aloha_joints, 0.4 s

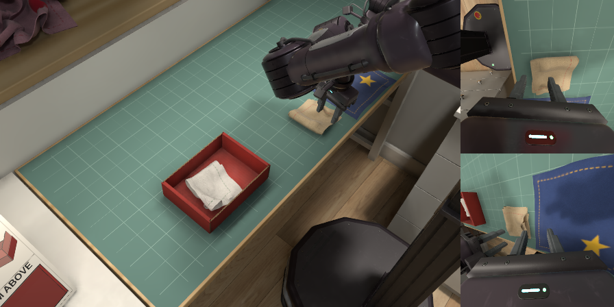R joints 7 51 -35 88 -57 -5 -90, 379 -223 93, 6 53 -85, 4 -85 -53, 40. L joints 47 6 -96 77 -64 -41 57, 321 -53 69, 4 -2 -100, 99 -12 5, 44. Torso joints 921. Base. Camera -25 783 979, 39 -47 -79, -74 -67 3
[0.822, 0.107, -1.681, 1.349, -1.124, -0.711, 0.987, 0.40, 0.120, 0.899, -0.608, 1.530, -1.000, -0.095, -1.576, 0.36, 0.921, 0.000, 0.000, 0.000]

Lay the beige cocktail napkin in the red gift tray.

[0.761, -0.011, -1.681, 1.143, -1.063, -0.716, 1.009, 0.40, 0.121, 0.898, -0.608, 1.530, -1.000, -0.097, -1.575, 0.36, 0.921, 0.000, 0.000, 0.000]
